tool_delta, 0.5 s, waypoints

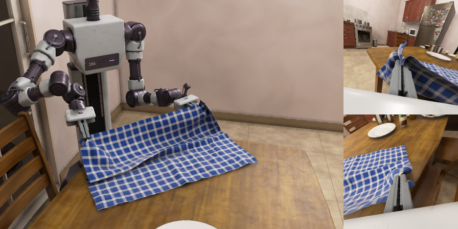R -323 708 1202, 35 53 -77, -90 -4 -44, 3. L 132 702 1447, 58 -3 -82, -81 5 -58, 3. Camera 813, 0 44 90, 100 0 0

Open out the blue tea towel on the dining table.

R399483457508503495503 L431472428492507499503
